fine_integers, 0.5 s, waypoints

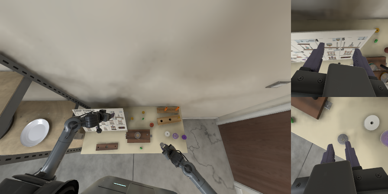R 197 -154 114, 22 26 -94, 76 -65 0, 28. L 348 331 294, 42 0 -91, 0 -100 0, 69. Base. Head 11 66. Camera 218 11 1038, 40 8 -91, 19 -98 0
19689,-15423,11379,-26832,-12424,-4768,2764,34798,33121,29416,30664,29,6738,6854,0,0,0,1934,11505

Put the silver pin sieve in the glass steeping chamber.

19969,-16301,9991,-26818,-12410,-4773,2765,34807,33135,29425,30668,29,6741,6854,-2,-22,2,1913,11505
